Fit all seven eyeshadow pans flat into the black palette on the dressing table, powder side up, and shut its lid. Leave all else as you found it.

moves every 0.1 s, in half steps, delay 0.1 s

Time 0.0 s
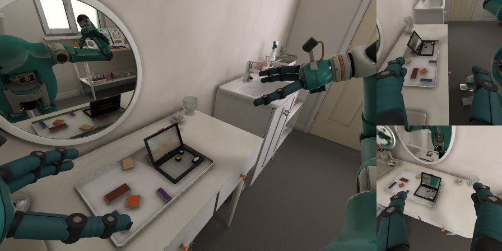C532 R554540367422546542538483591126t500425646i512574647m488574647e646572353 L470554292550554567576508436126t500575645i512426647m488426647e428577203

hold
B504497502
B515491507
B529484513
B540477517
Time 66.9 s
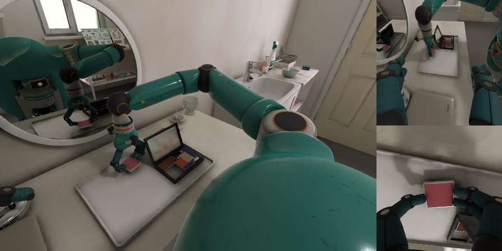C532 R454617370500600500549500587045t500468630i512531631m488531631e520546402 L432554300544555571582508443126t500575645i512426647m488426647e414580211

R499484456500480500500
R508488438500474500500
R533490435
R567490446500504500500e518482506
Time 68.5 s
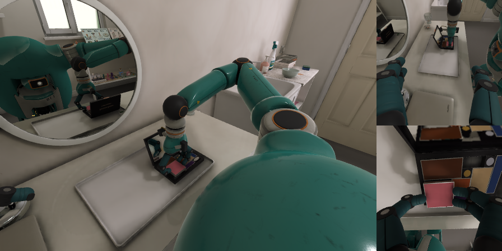C532 R495616364500600500567500574045t500468630i512531631m488531631e551541410 L432554300544555571582508443126t500575645i512426647m488426647e414579211

hold
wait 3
R497502498501502498500
R496502495502502497500
R498504496502500497500
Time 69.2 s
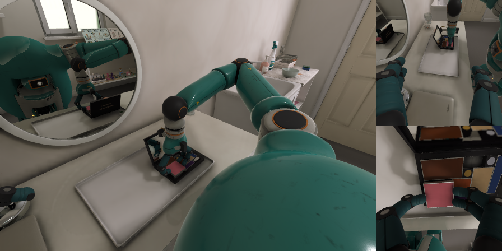C532 R495616364501600501568499574045t500468630i512531631m488531631e550541410 L432554300544555571582508443126t500575645i512426647m488426647e414579211

R500506500
R500506503
R499502504
R499502504e500496497
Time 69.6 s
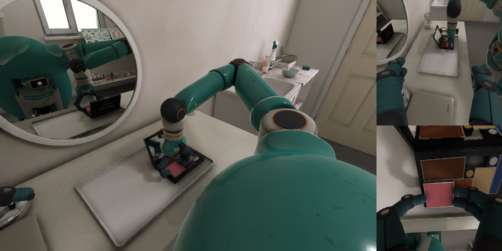C532 R495617363502600501567498574045t500468630i512531631m488531631e548542410 L432554300544555571582508443126t500575645i512426647m488426647e414579211

R499506502e498496499
R500506500
R498504499
hold
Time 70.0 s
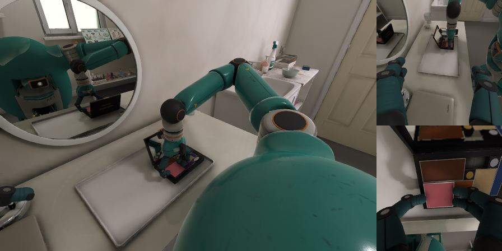C532 R495618364502600501567498574045t500468630i512531631m488531631e548541410 L432554300544555571582508443126t500575645i512426647m488426647e414579211

R500502500
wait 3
Rt500503499i500497499m500497499
Rt500499500i500499500m500499500
Rt500498500i500502500m500502500
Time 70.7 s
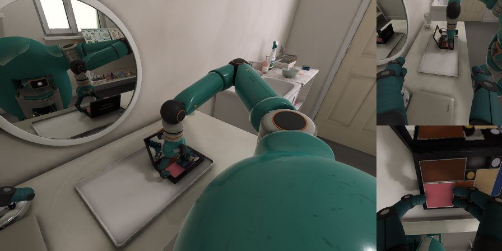C532 R495619364502600501567498574045t500468630i512531631m488531631e548542410 L432554300544555571582508443126t500575645i512426647m488426647e414580211

Rt500497500i500503502m500503502
Rt500496503i500503503
Rt500498502i500502502
R500498500m500502502
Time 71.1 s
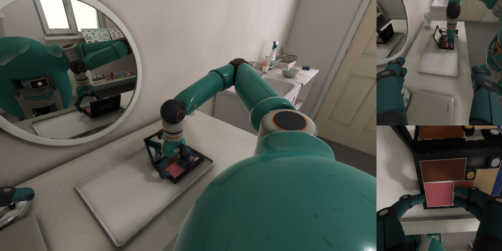C532 R495618364502600501567498574051t500464632i512533633m488533633e548542410 L432554300544555571582508443126t500575645i512426647m488426647e414580211

R500494500i500502501
R500490500m500502501
R501488498m500500499
R501490498
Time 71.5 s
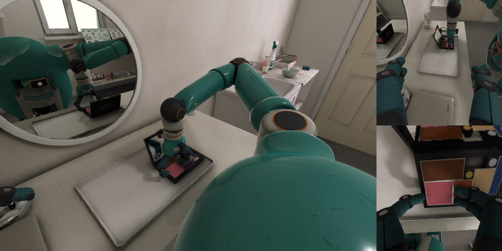C532 R495617364502600501567498574053t500465632i512534633m488535634e548541410 L432554300544555571582508443126t500575645i512426647m488426647e414580211

R500494500
hold
hold
hold
R510498510500498500500t500505498i500495497m500494498
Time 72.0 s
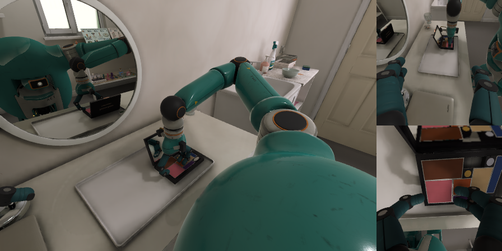C532 R495616364502600501567498574052t500465632i512534634m488534633e549541410 L432554300544555571582508443126t500575645i512426647m488426647e414580211

R520494523500494500500
R532492537500492500500i500495498
R539490551498492499500t500502499i500497499
R545488563498494499500
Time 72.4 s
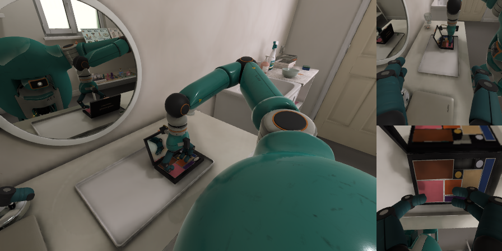C532 R498615368502600501565498576043t500469630i512530631m488529631e556540410 L432554300544554571582508443126t500575645i512426647m488426647e414580211

R548488572t500502500
R548488578500502500500t500501500
R544486580499506502500
R537488582498512499500
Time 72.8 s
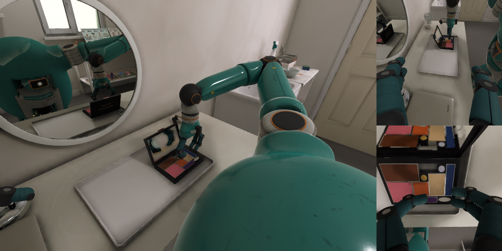C532 R509612383502600501563498577040t500471629i512528630m488529631e576538407 L432554300544554571582508443126t500575645i512426647m488426647e414580211

R532488586498518499500
R525490588500524497500
R517490589500530497500
R506494591498534496500
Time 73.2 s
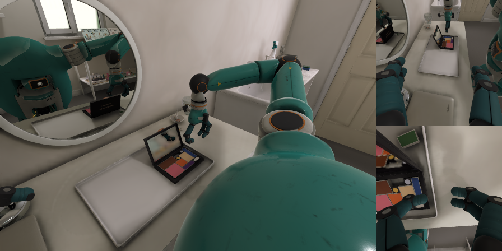C532 R517609404503600499574499567040t500471629i512528630m488529631e588537403 L432554300544554571582508443126t500575645i512426647m488426647e414580211

R490498588498536493500
R460506571497526490500
R434512545496512489500e412510528
R421520507495488491500
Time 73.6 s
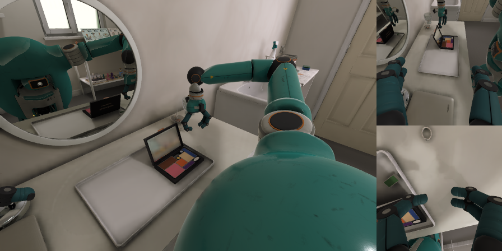C532 R513610421508600495587496549040t500471629i512528630m488529631e577539408 L432554300544555571582508443126t500575645i512426647m488426647e414580211

R417520476492468494500
R426524455491454495500
R432522447491448498500
R446518453492452501500
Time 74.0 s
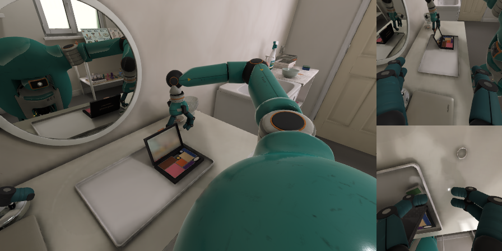C532 R498614417514599492575495566040t500471629i512528630m488529631e562542410 L432554300544555571582508443126t500575645i512426647m488426647e414580211

R459514461492460501500
R475508473494474501500
R487504485497486500500
R495504494499494502500
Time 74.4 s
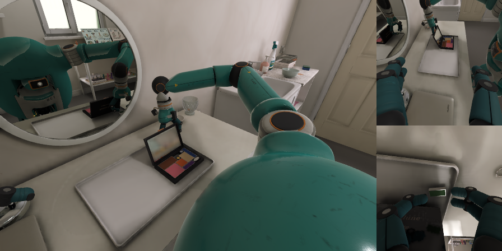C532 R489617409517598490553499585040t500471629i512528630m488529631e552545411 L432554300544555571582508443126t500575645i512426647m488426647e414580211

hold
R500502500
hold
hold
R502508501500502500500
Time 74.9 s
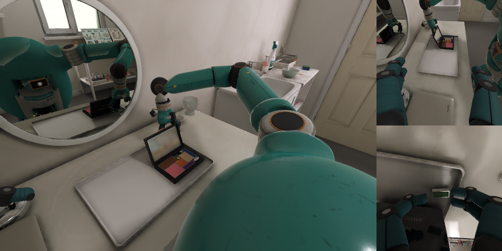C532 R488618408516598490550500586040t500471629i512528630m488529631e551545411 L432554300544555571582508443126t500575645i512426647m488426647e414580211

R502516501e496498499
R502516501
R499512502
R498508499
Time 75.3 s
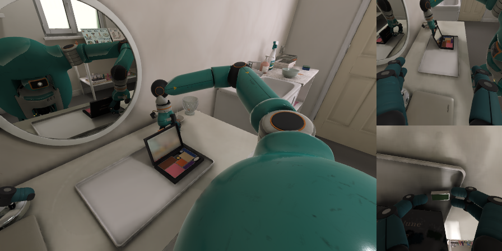C532 R488620408516598490551500586040t500471629i512528630m488529631e551545411 L432554300544555571582508443126t500575645i512426647m488426647e414580211

R498504496
R494504488
R491504483i500501501
Ri500501501
